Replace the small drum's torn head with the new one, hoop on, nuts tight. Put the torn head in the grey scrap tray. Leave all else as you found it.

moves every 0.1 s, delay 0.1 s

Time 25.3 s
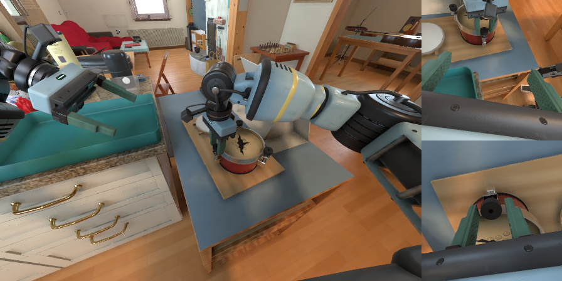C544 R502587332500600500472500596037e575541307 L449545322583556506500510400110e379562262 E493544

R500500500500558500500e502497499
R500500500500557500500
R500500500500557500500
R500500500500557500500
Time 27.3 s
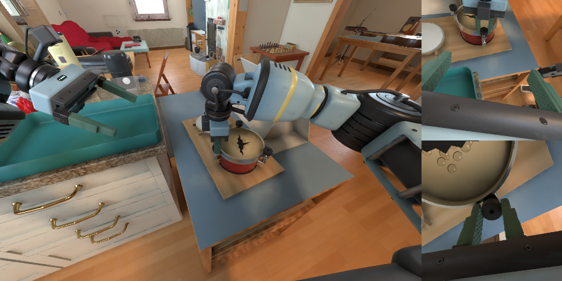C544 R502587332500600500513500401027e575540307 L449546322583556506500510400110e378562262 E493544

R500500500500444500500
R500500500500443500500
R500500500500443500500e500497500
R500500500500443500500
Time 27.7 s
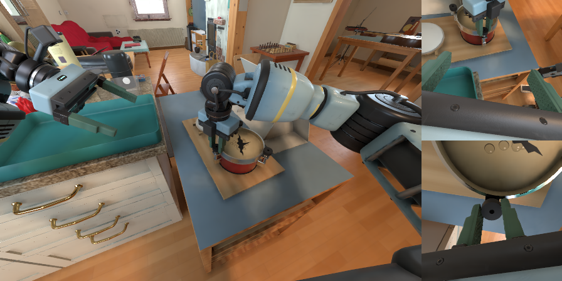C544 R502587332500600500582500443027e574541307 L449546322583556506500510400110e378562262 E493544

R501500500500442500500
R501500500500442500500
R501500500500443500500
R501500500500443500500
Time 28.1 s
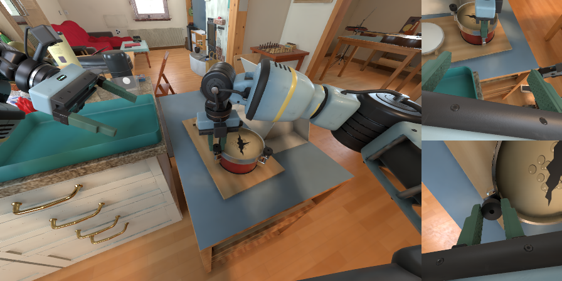C544 R502587332500600500596500527027e575540307 L449545322583556506500510400110e379562262 E493544

R501500500500443500500
R501500500500443500500
R501500500500443500500e500497500
R501500501501443500500
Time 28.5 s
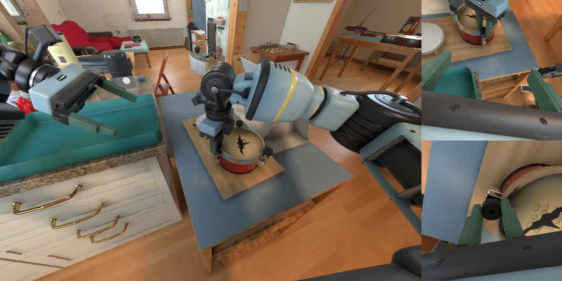C544 R501587332500600500541500591027e574541307 L449545322583556506500510400110e379562262 E493544

R501500501501442500500
R501500501500442500500
R501500501501443500500
R501500501501443500500
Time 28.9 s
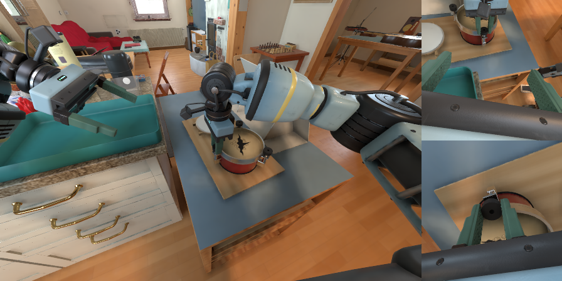C544 R501587332500600500456500590027e575541307 L449546322583556506500510400110e379563262 E493544

R501500501501442500500
R501500501501443500500
R501500501500443500500
R501500501500443500500
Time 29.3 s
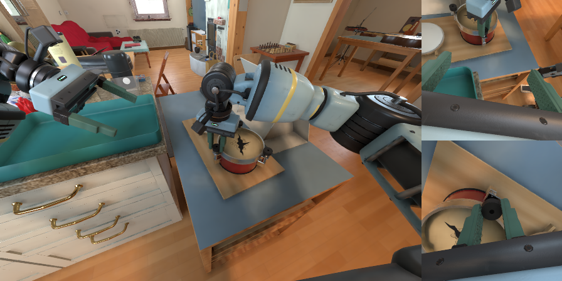C544 R501587332500600500403500524027e575541307 L449546322583556506500510400110e379562262 E493544

R501500501501443501500e502497500
R501500501500443501500
R500500501500443500500
R500500501500446500510
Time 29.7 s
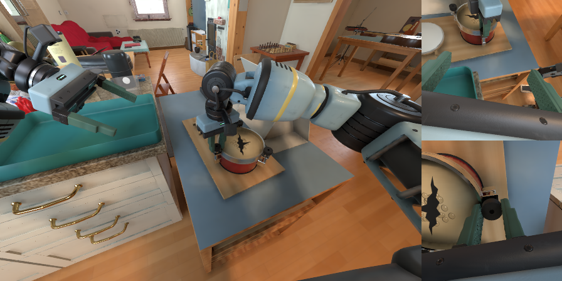C544 R502587332500600499420500440027e575540307 L449545322583556506500510400110e379562262 E493544

R500500501500467500500
R500500500500489500500
R500500500
hold
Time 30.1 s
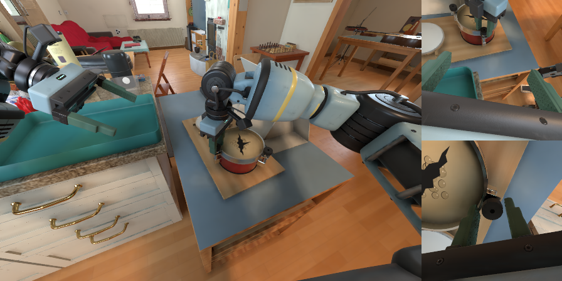C544 R502587332500600499450500413037e574541307 L449545322583556506500510400110e379562262 E493544

hold
R500500500500524500500
R500500500500549500500
R500500500500557500500
R500500500500557500500
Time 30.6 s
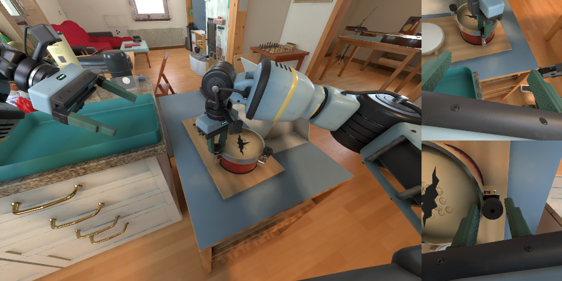C544 R502587332500600500416500446037e574541307 L449545322583556506500510400110e379562262 E493544

R500500500500557500500e500497500
R500500500500557500500
R500500500500557500500
R500500500500557500500
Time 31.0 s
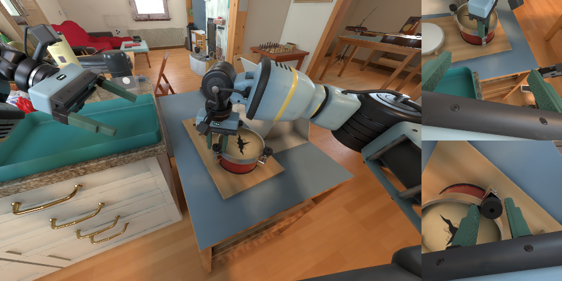C544 R502587332500600500405500530037e575540307 L449545322583556506500510400110e379562262 E493544

R500500500500557500500
R500500499500558500500
R500500499500558500500
R500500500500557500500
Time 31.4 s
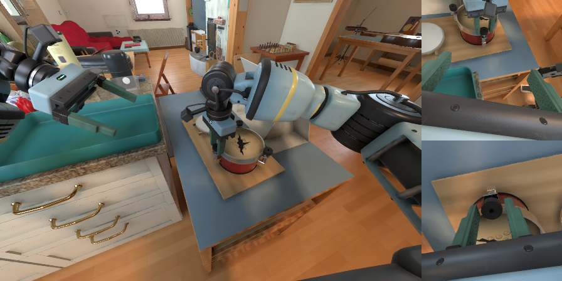C544 R502587332500600500463500593037e575541307 L449545322583556506500510400110e378562262 E493544

R500500500500556500500e500498500
R500500500500557500500
R500500500500557500500
R500500500500557500500
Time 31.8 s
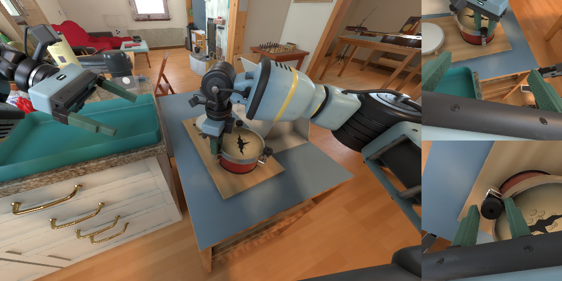C544 R502587332500600500547500588037e575540307 L449545322583556506500510400110e379562262 E493544

R500500500500557500500
R500500500500557500500
R500500500500557500500e500497500
R500500500500557500500
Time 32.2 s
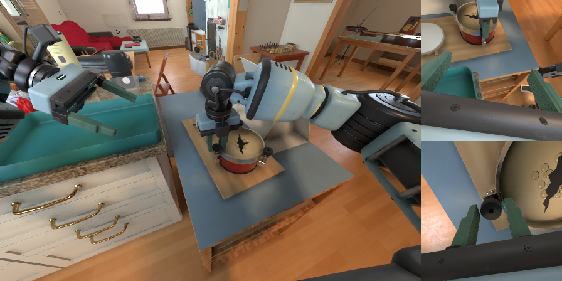C544 R502587332500600500598500520037e575541307 L449545322583556506500510400110e378562262 E493544

R500499500500557500500
R500500499500557500500
R500500499500557500500
R500500500499557500500
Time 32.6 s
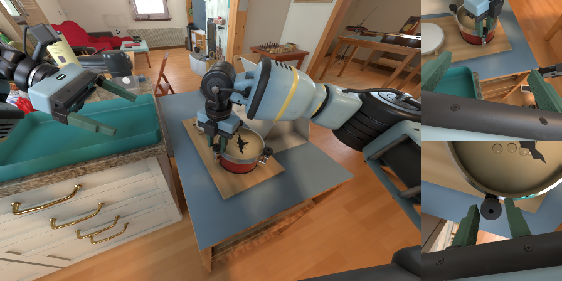C544 R502587331500600500571500430037e575540307 L449545322583556506500510400110e378562262 E493544

R500500500499557500500
R500500500500553500463
R500500500500533500500
R500500500500511500500
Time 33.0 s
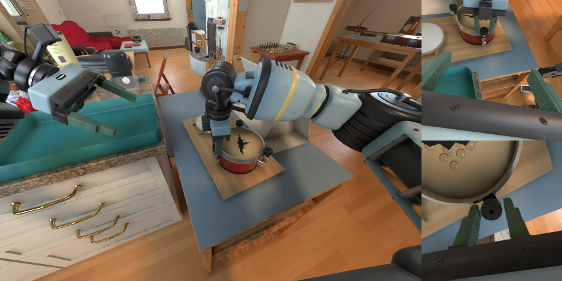C544 R502587332500600500510500400028e575540307 L449545322583556506500510400110e379562262 E493544

hold
R500500500500496500500
R500500500500476500500e499496500
R500500500500454500500
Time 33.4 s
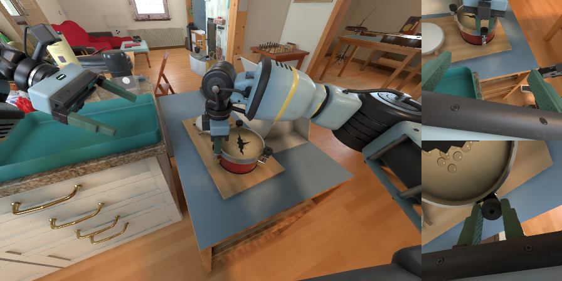C544 R502587332500600500513500401026e575540307 L449545322583556506500510400110e379562262 E493544

R500500499500445500500
R500500499500443500500
R500500499500442500500
R500500499500442500500
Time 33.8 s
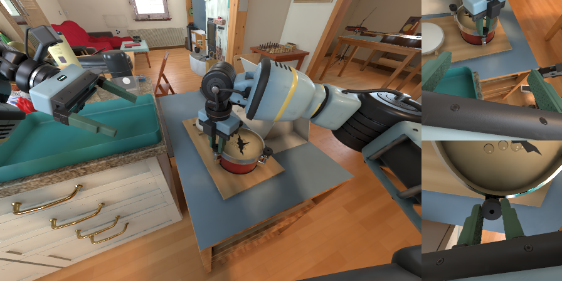C544 R502587332500600500588500453026e575540307 L449546322583556506500510400110e379562262 E493544

R501500499500443500500
R501500499500443500500
R501500500500443500500
R501500500501443500500e501497500
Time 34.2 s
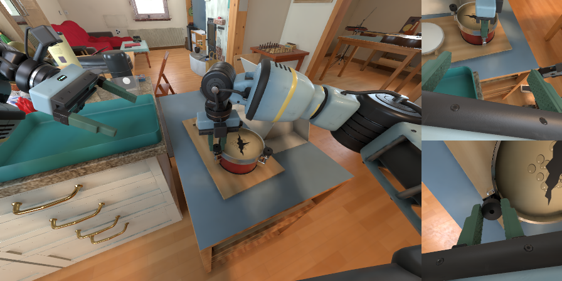C544 R502587332500600500596500527026e575541307 L449546322583556506500510400110e379562262 E493544

R501500500501443500500
R501500500500442500500
R501500500500442500500
R501500500501443500500
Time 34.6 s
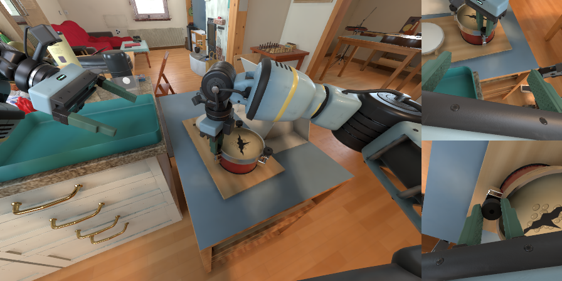C544 R501587331500600500530500595026e575540307 L449545322583556506500510400110e379562262 E493544

R501500501501443500500
R501500501501443500500
R501500501501443500500
R501500501501443500500e500497500
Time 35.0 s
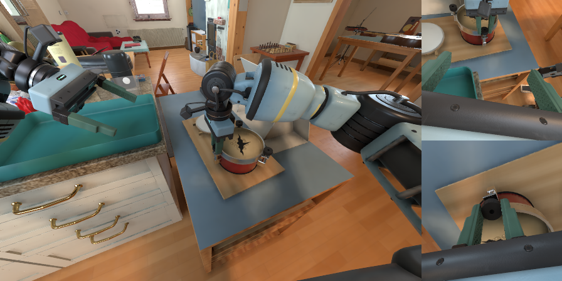C544 R501587331500600500456500590026e575541307 L449545322583556506500510400110e379562262 E493544

R501500501501443500500
R501500501501443500500
R501500501501442500500
R501500501501442500500
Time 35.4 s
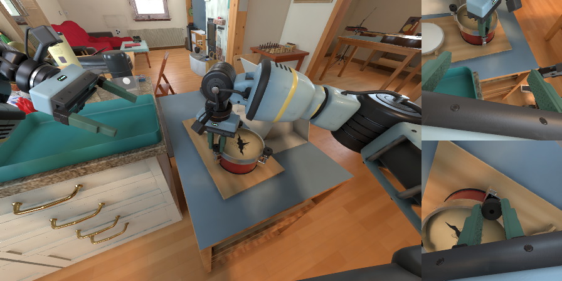C544 R501587331500600500403500524026e575541307 L449546322583556506500510400110e379563262 E493544

R501500501500443500500
R501500501500443500500
R500500501500443501500
R500500501500447501511
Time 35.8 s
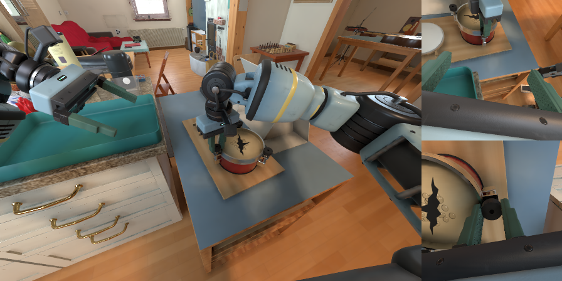C544 R502587331500600500420500440026e575541307 L449546322583556506500510400110e379562262 E493544

R500500501500467501500
R500500501500488500500
hold
hold
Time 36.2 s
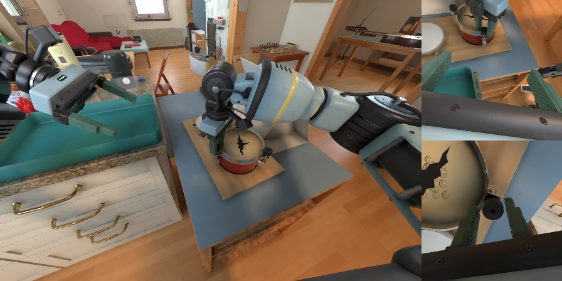C544 R502587332500600500450500413037e575542307 L449546322583556506500510400110e378562262 E493544

hold
R500500500500525500500e500496500
R500500500500549500500
R500500500500556500500
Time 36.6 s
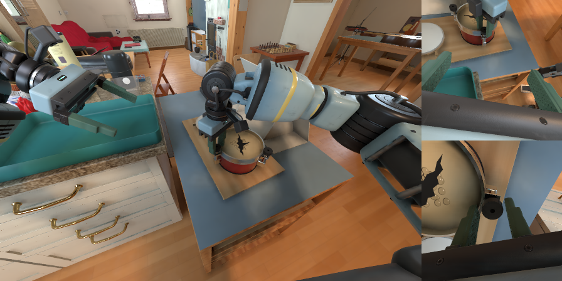C544 R502587332500600500429500429037e575541307 L449546322583556506500510400110e378562262 E493544

R500500500500557500500
R500500500500557500500
R500500500500558501500
R500500500500558501500
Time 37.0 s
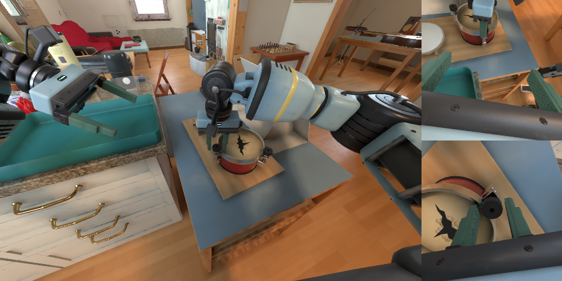C544 R502587332500600500400500508037e575541307 L449546322583556506500510400110e378562262 E493544

R500500500500557500500
R500500499500557500500e500496500
R500500500500557500500
R500500500500557500500
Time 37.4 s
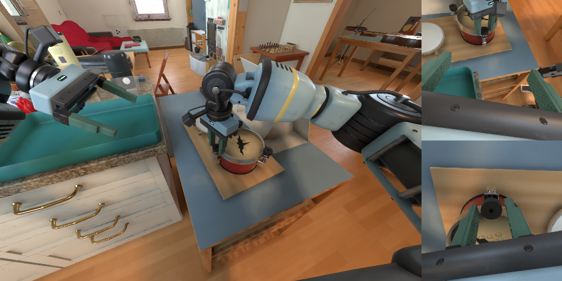C544 R502587332500600501443499582037e575541307 L449546322583556506500510400110e378562262 E493544

R500500500500557500500
R500500500500557500500
R500500500500558500500
R500500500500557500500
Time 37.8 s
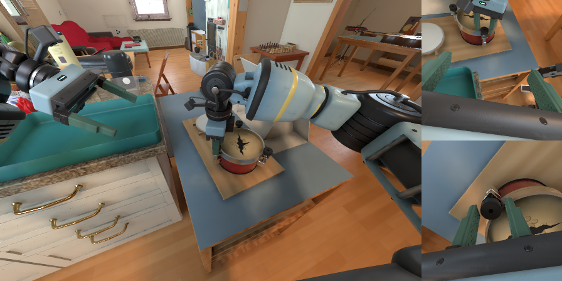C544 R502587332500600501526499597037e575541307 L449546322583556506500510400110e378562262 E493544

R500500500500557500500
R500500500500557500500e500497500
R500500500500558500500
R501499500500558500500
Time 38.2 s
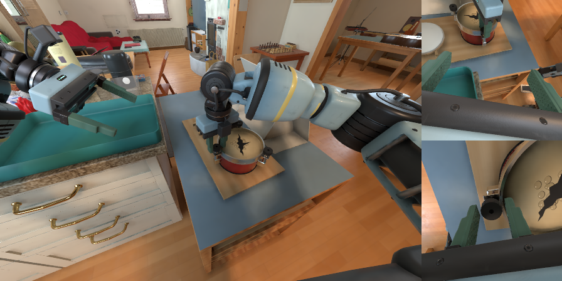C544 R502587331501600500591499542037e574540307 L449545322583556506500510400110e378562262 E493544

R500499500500557500500
R500500500500557500500
R500501500500557500500
R500500500500557500500
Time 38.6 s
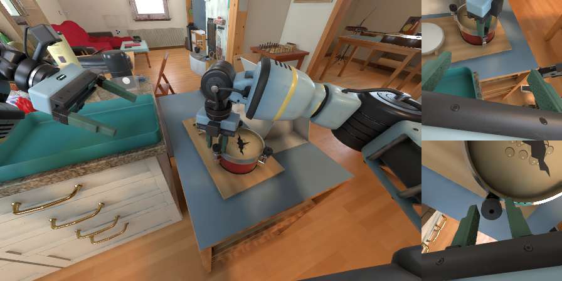C544 R502587331501600500590499456037e574540307 L449545322583556506500510400110e379562262 E493544

R500500500500557500500
R500500500500557500500e500497500
R500500500500554500463
R500500500500533500500
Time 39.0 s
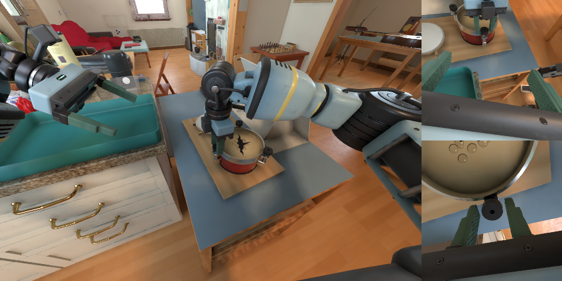C544 R502587332500600500525500403037e575540307 L449545322583556506500510400110e378562262 E493544

R500500500500511500500
hold
R500500500500496500500
R500500500500476500500
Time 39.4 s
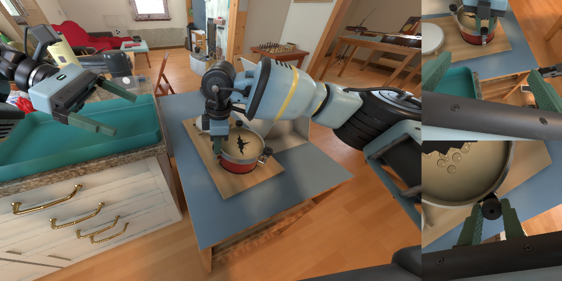C544 R502586331500600500507500400026e575539307 L449545322583556506500510400110e379562262 E493544

R500500500500454500500
R500500500500444500500
R500500500500443500500
R500500500500443500500
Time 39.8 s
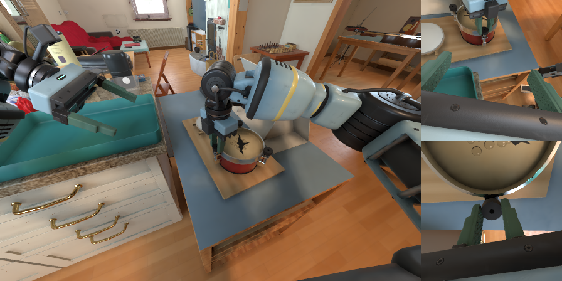C544 R502586331500600500568500427026e575540307 L449545322583556506500510400110e379562262 E493544

R500500500500443500500e500498500
R501500500500443500500
R501500500500442500500
R501500500500443500500
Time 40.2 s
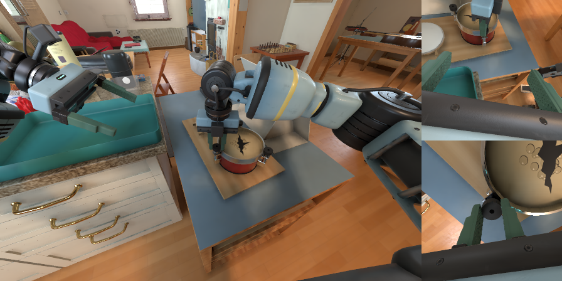C544 R502586332500600500600500506026e575539307 L449545322583556506500510400110e379562262 E493544

R501500500500443500500
R501500500500443500500
R501500500500443500500
R501500500500442500500e503497499
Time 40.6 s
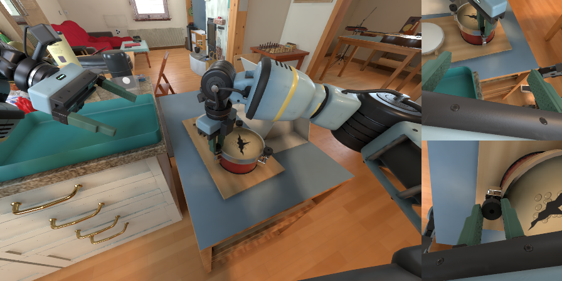C544 R501586331500600500560500580026e575540307 L449545322583556506500510400110e379562262 E493544

R502500500500443500500
R502500500500443500500
R502500501500443500500
R501500501500443500500
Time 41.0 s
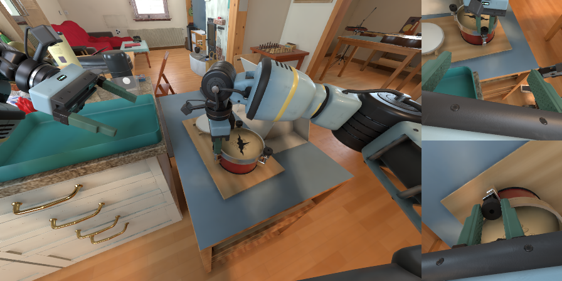C544 R501587331500600500476500597026e575540307 L449546322583556506500510400110e379562262 E493544

R501500501501443500500
R501500501501443500500
R501500501501443500500
R501500501501443499500
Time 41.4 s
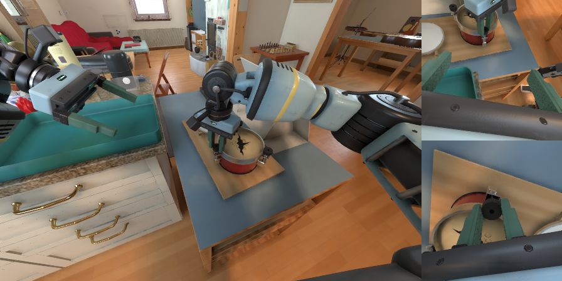C544 R501587331499600500410499544026e575541307 L449545322583556506500510400110e379562262 E493544

R501500501501442499500e500497500
R500500501500443500500
R500500501500443500500
R500500501501443500500
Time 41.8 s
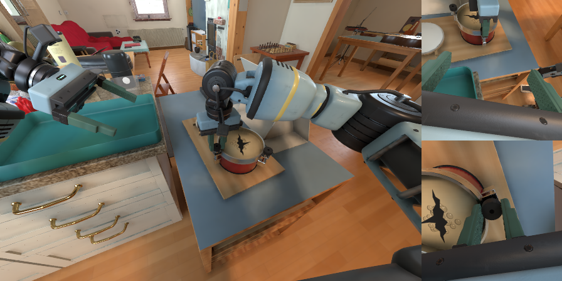C544 R502586331499600499409499459026e575541307 L449545322583556506500510400110e378562262 E493544

R500499501501447500500
R500498501500467500500
R500497501
hold
